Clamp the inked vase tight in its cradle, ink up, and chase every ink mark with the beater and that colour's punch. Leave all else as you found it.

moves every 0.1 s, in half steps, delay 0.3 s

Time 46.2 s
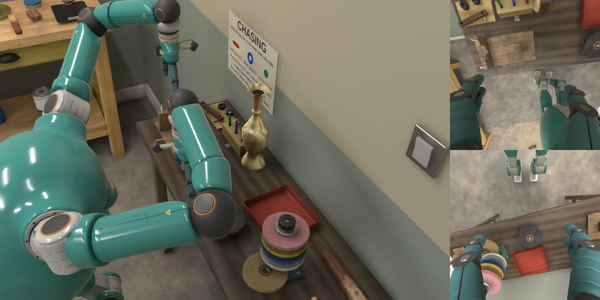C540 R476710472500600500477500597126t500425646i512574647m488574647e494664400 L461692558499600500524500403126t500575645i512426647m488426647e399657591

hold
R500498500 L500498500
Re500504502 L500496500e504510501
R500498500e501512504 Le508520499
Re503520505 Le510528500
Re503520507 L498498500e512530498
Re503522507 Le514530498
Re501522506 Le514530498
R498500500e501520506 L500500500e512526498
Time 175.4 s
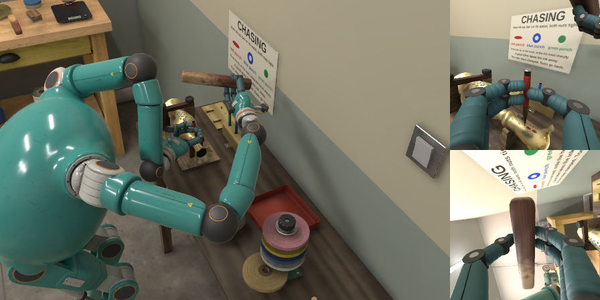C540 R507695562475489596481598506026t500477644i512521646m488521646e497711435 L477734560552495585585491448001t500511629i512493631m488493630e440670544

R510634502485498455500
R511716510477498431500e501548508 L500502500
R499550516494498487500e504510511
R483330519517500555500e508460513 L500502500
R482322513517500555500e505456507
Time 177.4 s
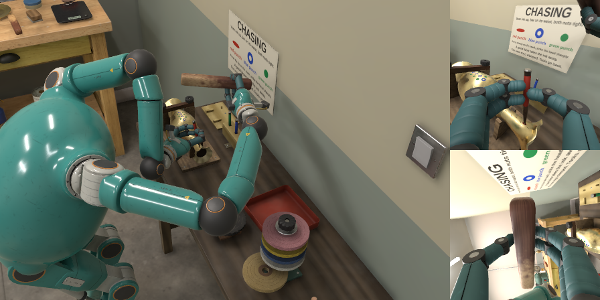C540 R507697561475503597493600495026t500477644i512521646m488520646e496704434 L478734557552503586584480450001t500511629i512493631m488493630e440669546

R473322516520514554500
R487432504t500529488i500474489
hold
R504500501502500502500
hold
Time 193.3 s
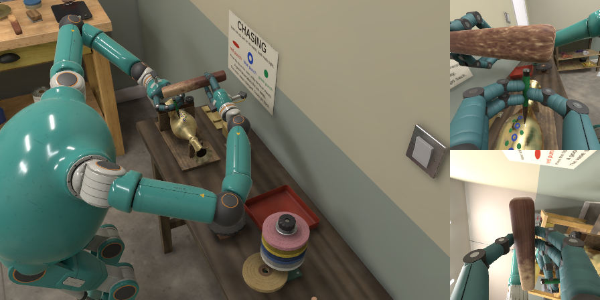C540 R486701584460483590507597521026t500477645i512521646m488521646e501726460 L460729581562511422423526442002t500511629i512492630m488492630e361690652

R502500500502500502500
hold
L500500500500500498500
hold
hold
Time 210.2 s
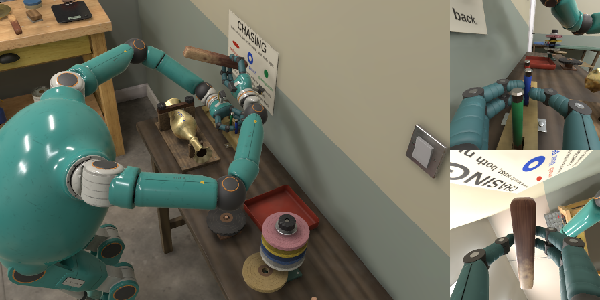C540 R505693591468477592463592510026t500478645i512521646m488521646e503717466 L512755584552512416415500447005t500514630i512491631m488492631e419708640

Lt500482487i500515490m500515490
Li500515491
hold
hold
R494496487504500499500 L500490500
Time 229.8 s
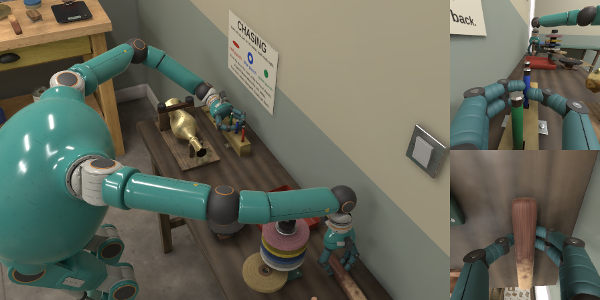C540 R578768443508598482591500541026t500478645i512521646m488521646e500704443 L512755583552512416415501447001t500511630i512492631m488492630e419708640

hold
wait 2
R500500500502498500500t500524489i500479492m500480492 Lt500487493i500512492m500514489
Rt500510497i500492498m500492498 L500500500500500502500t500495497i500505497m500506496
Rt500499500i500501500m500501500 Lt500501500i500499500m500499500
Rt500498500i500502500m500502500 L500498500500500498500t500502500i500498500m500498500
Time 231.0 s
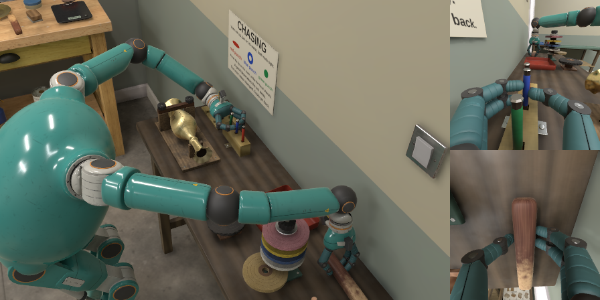C540 R578768443508598483591500542033t500474645i512524646m488524647e500704443 L512753583552512416415502447007t500514630i512490631m488490630e419707640

R497432506 L486422522t500509500i500489500
R497408504 L481422529
R498402502 L478428533
R498420500 L481448527
R500448502 L489468516t500499499
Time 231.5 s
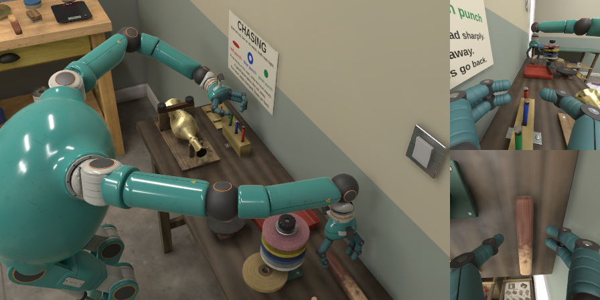C540 R577756444508598483591500541070t500456645i512543647m488543647e499700442 L510736586553512416415502447043t500531630i512471630m488471630e414698643

R500474500 L497486506
L500496502
hold
hold
hold
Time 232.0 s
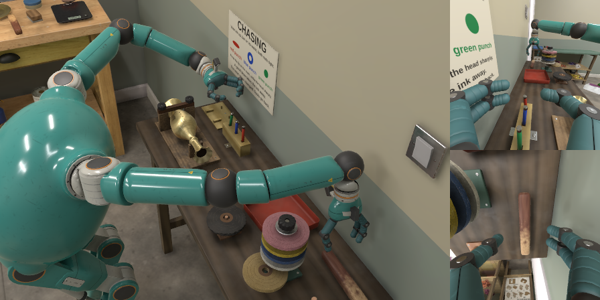C540 R577740444508598483591500541071t500455645i512544647m488543647e499693446 L507726591553512416415501447044t500531629i512470630m488470630e407690645

hold
hold
hold
hold
hold
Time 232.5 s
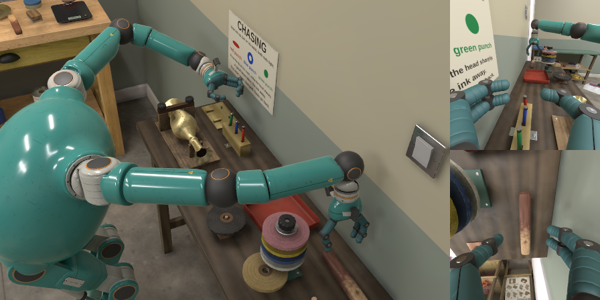C540 R577741444507598483591500541071t500455645i512544647m488543647e499693446 L507726591553512416415501447044t500531629i512470630m488470630e407690645

hold
hold
hold
hold
hold
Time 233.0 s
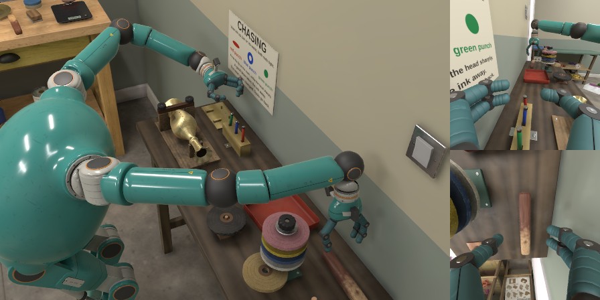C540 R577741444507598483591500541071t500455645i512544647m488543647e499693446 L507726591553512416415501447044t500531629i512470630m488470630e407690645

done
